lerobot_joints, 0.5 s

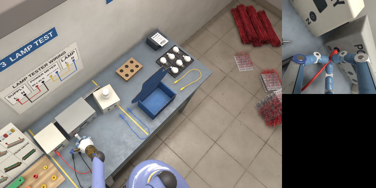R joints -93 68 -70 123 148 32 -26, 556 279 37, 79 18 -58, 48 -78 40, 8, tips 0 -10 133, 13 7 132, -9 6 133. Torso joints 457. Base. Camera 92 230 1437, 33 -29 -90, -54 -84 7
{"j1.pos": -92.8, "j2.pos": 68.4, "j3.pos": -70.1, "j4.pos": 123.1, "j5.pos": 147.6, "j6.pos": 32.4, "j7.pos": -26.2, "grip.pos": 5, "thumb_x.pos": 0.0, "thumb_y.pos": -9.6, "thumb_z.pos": 132.7, "index_x.pos": 12.7, "index_y.pos": 7.2, "index_z.pos": 132.2, "middle_x.pos": -9.4, "middle_y.pos": 6.0, "middle_z.pos": 132.9, "t1.pos": 457.0, "forward.pos": 0.0, "left.pos": 0.0, "turn_left.pos": 0.0}

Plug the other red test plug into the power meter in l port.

{"j1.pos": -90.6, "j2.pos": 67.9, "j3.pos": -69.7, "j4.pos": 120.5, "j5.pos": 146.0, "j6.pos": 31.6, "j7.pos": -25.7, "grip.pos": 5, "thumb_x.pos": 0.0, "thumb_y.pos": 7.6, "thumb_z.pos": 118.1, "index_x.pos": -10.0, "index_y.pos": -5.4, "index_z.pos": 114.2, "middle_x.pos": 13.9, "middle_y.pos": -8.0, "middle_z.pos": 110.6, "t1.pos": 457.0, "forward.pos": -0.2, "left.pos": -0.1, "turn_left.pos": 0.0}
